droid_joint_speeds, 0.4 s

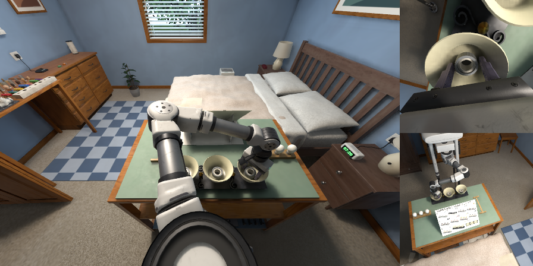R joints -24 99 100 123 87 77 135, 565 -237 93, -1 1 -100, 79 61 0, 59. Torso joints 666. Base. Head 0 45. Camera 251 0 660, 71 0 -71, 0 -100 0

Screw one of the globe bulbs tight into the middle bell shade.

[0.08, 0.15, -0.23, -0.17, -0.32, 0.14, -0.45, 0.47, 0.000, 0.000, 0.000, 0.000, 0.00, 0.00]
